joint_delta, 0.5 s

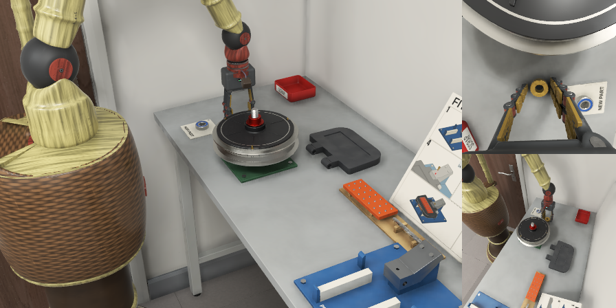R joints -25 24 39 90 0 27 -71, 519 234 23, 0 0 -100, -99 -11 0, 53. Torso joints 269. Base. Camera 192 -1284 874, 16 83 -53, 97 -22 -5

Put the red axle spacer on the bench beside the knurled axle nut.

R500474491514500522500499 B500500500
